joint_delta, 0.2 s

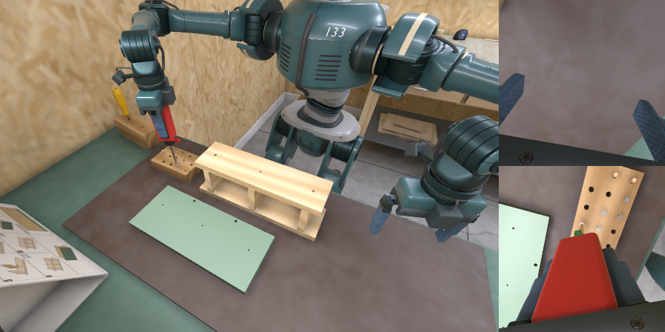R joints 100 50 -94 103 -83 93 105, 458 -227 1053, 0 -1 -100, -79 -62 1, 42. L joints 74 83 -69 119 -90 95 -114, 361 375 1018, 0 0 -100, -51 86 0, 110. Torso joints 435. Base. Camera 733 299 1429, -55 -46 -70, -63 78 -2

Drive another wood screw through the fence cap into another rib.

R496500498500496496500490 L500499500499500501500501 B500500500
